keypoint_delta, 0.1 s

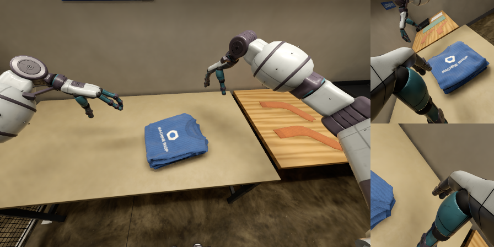R 169 392 632, 8 99 -11, -54 14 83, 119, tips 21 -13 152, 30 126 155, 5 129 154. L -384 399 441, 17 99 4, -96 17 -24, 119, tips 21 14 152, 30 -130 154, 6 -130 155. Base. Head -5 48. Camera 672, 0 74 67, 100 0 0

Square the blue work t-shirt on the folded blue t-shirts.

R527491487498505508490495504t500500500i500503499m500500500 L493491485500499498498499505t500500501i500500500m500500500 B500500500
